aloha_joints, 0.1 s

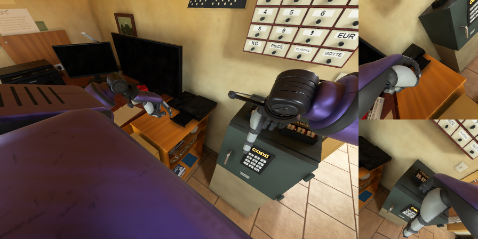R joints 95 12 -86 112 55 -99 95, 661 61 991, 0 0 -100, 100 0 0, 168, tips 26 -18 216, 37 182 218, 7 183 219, -22 184 213, -49 181 180. L joints -19 53 35 130 64 -78 4, 528 622 863, 1 0 -100, -98 21 -1, 0, tips 58 -137 165, 50 -192 213, 10 -70 112, -17 -66 103, -38 -65 96. Torso joints 413. Camera 121 55 1456, 57 49 -66, 65 -76 -1
[-0.330, 0.921, 0.614, 2.276, 1.113, -1.362, 0.063, 0.00, 0.058, -0.137, 0.165, 0.050, -0.192, 0.213, 0.010, -0.070, 0.112, -0.017, -0.066, 0.103, -0.038, -0.065, 0.096, 1.664, 0.216, -1.496, 1.950, 0.967, -1.724, 1.664, 1.00, 0.026, -0.018, 0.216, 0.037, 0.182, 0.218, 0.007, 0.183, 0.219, -0.022, 0.184, 0.213, -0.049, 0.181, 0.180, 0.413]

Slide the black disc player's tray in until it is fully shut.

[-0.375, 0.883, 0.597, 2.213, 1.160, -1.280, -0.131, 0.00, 0.058, -0.136, 0.165, 0.050, -0.192, 0.212, 0.010, -0.070, 0.112, -0.017, -0.066, 0.103, -0.038, -0.065, 0.096, 1.664, 0.215, -1.497, 1.950, 0.967, -1.724, 1.664, 1.00, 0.026, -0.018, 0.216, 0.037, 0.182, 0.218, 0.007, 0.183, 0.219, -0.022, 0.184, 0.213, -0.049, 0.181, 0.180, 0.413]
